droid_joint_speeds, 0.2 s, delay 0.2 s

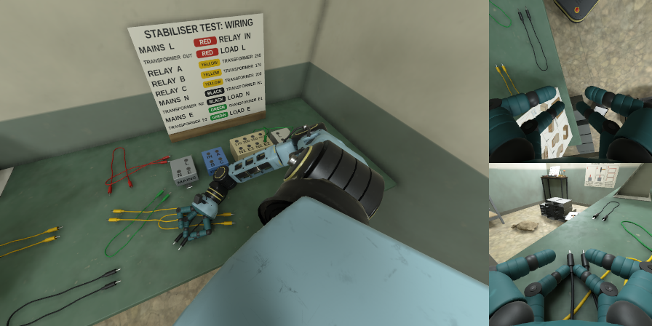R joints 17 61 -60 95 147 -50 -28, 350 -127 28, 2 96 -29, 100 -2 0, 33, tips 19 -24 109, 19 24 109, -19 11 130, -19 -8 128. L joints 132 62 -118 98 110 -98 -16, 460 332 331, 0 0 -100, -67 74 0, 32, tips 19 24 109, 19 -24 109, -19 -17 131, -19 16 131. Torso joints 773. Base. Head -57 50. Camera 94 -64 618, 34 -54 -77, -84 -54 0

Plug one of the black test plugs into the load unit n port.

[0.00, 0.00, 0.00, 0.00, 0.00, 0.00, 0.00, 0.71, 0.000, 0.000, 0.000, 0.000, 0.000, 0.000, 0.000, 0.000, 0.000, 0.000, 0.000, 0.000, 0.00, 0.00, 0.00, 0.00, 0.00, 0.00, 0.00, 0.71, 0.000, 0.000, 0.000, 0.000, 0.000, 0.000, 0.000, 0.000, 0.000, 0.000, 0.000, 0.000, 0.000, 0.000, 0.000, 0.00, 0.00, 0.00]
